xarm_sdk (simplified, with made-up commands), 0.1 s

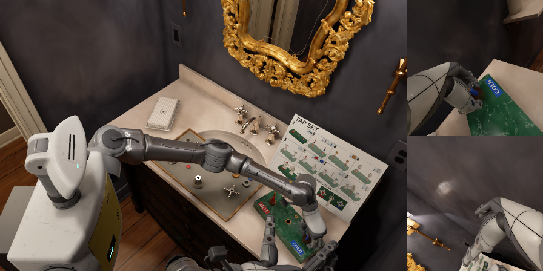R 583 -146 688, 50 85 -13, 86 -51 -3, 104, tips 9 -10 133, 25 112 135, 7 113 135, -11 113 131. L 793 131 70, 1 0 -100, -43 90 0, 27, tips 15 -29 134, 26 -73 135, 6 -72 135, -11 -46 60. Base. Camera 402 -435 1288, -1 67 -74, 100 0 -1
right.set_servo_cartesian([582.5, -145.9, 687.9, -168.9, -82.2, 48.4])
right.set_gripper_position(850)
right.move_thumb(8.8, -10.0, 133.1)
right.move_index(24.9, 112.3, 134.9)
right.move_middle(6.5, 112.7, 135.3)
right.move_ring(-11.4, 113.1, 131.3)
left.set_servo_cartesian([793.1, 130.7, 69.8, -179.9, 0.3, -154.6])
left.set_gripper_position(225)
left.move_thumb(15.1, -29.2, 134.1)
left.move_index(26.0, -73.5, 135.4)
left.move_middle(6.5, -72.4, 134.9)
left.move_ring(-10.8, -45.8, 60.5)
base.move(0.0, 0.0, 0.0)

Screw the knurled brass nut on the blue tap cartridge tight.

right.set_servo_cartesian([583.1, -146.7, 687.6, -168.3, -82.2, 47.8])
left.set_servo_cartesian([793.1, 130.8, 70.2, -180.0, 0.2, -152.6])
left.set_gripper_position(209)
left.move_thumb(15.1, -28.2, 134.1)
left.move_index(26.0, -73.5, 134.4)
left.move_middle(6.5, -72.4, 133.9)
left.move_ring(-10.8, -45.1, 61.1)
base.move(-0.1, -0.1, 0.0)
